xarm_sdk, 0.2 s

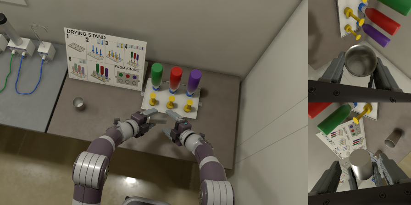R 520 -1 1076, 55 66 -52, -69 1 -72, 80. L 527 65 1069, 63 -53 -56, 66 -2 75, 57. Base. Camera 154 9 2193, 37 5 -93, 19 -98 2
right.set_servo_cartesian([520.3, -1.2, 1075.7, -125.4, 27.2, -57.9])
right.set_gripper_position(725)
left.set_servo_cartesian([527.0, 65.3, 1069.2, 126.8, 19.9, 64.2])
left.set_gripper_position(516)
base.move(0.0, 0.0, 0.0)

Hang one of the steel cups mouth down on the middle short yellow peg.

right.set_servo_cartesian([532.9, 17.7, 1064.0, -125.2, 27.2, -58.0])
left.set_servo_cartesian([527.0, 65.5, 1069.3, 126.8, 19.9, 64.1])
left.set_gripper_position(430)
